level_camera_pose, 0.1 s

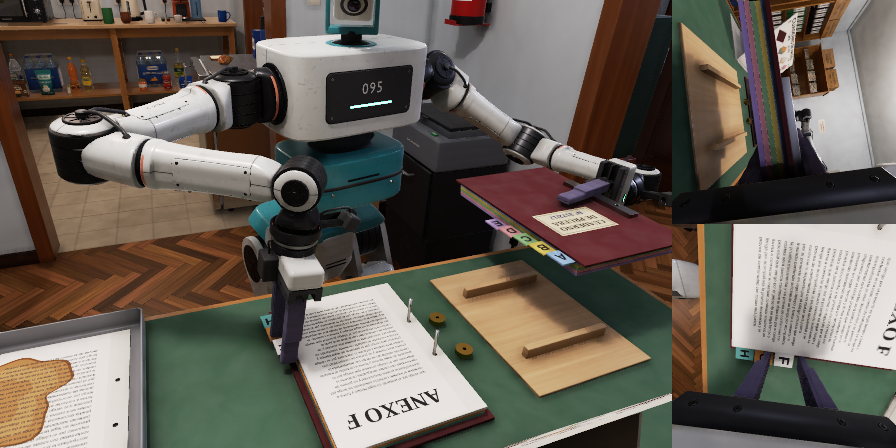R -68 505 553, -11 99 -3, 36 1 -93, 48. L 417 380 768, -84 -1 -53, 1 -100 0, 37. Base. Camera 536, 1 48 88, 100 -2 0
R483626388489599497536501407048 L604595442416499447501400500037 B500500500

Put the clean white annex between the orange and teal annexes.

R483626389489599497536501407052 L604594442416498447502400501000
